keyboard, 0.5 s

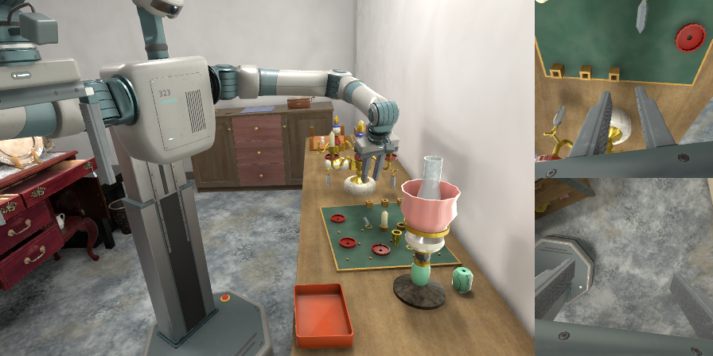R -298 153 391, 0 100 0, -61 0 -79, 128. L 320 441 1029, -2 93 36, -98 6 -19, 32. Base. Camera 594, -3 37 93, 100 9 0

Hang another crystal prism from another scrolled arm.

R> a1 s1 L> a20 f64 s58 i4 e8 j3
